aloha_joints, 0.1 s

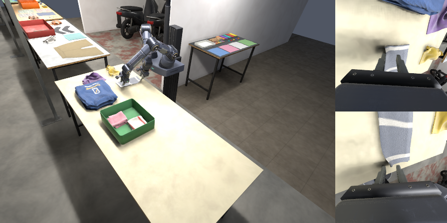R joints -57 72 -8 86 -23 64 71, 332 77 74, 0 -49 -87, -1 -87 49, 29. L joints 4 59 6 80 6 41 -6, 555 75 73, -1 -49 -87, 0 -87 49, 29. Torso joints 576. Base. Camera 1268 1503 1045, -53 -56 -64, -77 64 8
[0.068, 1.028, 0.102, 1.402, 0.106, 0.723, -0.099, 0.27, -1.001, 1.263, -0.133, 1.508, -0.398, 1.124, 1.235, 0.27, 0.576, 0.000, 0.000, 0.000]

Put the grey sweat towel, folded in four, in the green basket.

[-0.050, 0.976, 0.017, 1.412, 0.055, 0.752, 0.012, 0.27, -0.976, 1.153, -0.118, 1.599, -0.392, 1.044, 1.213, 0.27, 0.576, 0.000, 0.000, 0.000]
